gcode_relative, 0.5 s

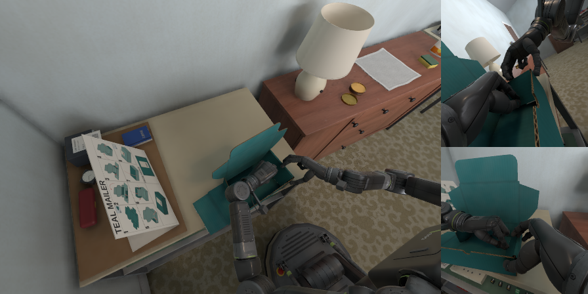R 448 113 879, 25 68 -69, 95 -4 31, 61, tips 15 7 123, 23 80 125, 9 84 122, -12 83 122, -21 40 54. L 482 153 841, 8 -59 -80, -21 78 -60, 0, tips 15 -39 125, 17 -49 125, 6 -43 70, -10 -40 62, -21 -39 56. Base. Camera 308 523 1629, 43 -25 -87, -45 -89 4

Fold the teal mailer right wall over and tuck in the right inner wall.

T1 G91 G1 X-0.1 Y-0.4 Z0.9 A4.1 B0.5 C-0.1 S61.6
T1 M100 (thumb) -1.5 0.9 1.6
T2 G91 G1 X0.6 Y-4.3 Z-3.7 A-2.6 B-0.7 C0.1 S0.0
T2 M100 (thumb) -0.5 2.7 0.6
T2 M100 (index) -0.6 -4.8 1.2
T2 M100 (middle) 0.0 -0.5 4.1
T2 M100 (ring) 0.1 -1.0 3.4
T2 M100 (little) -0.3 -0.8 3.6
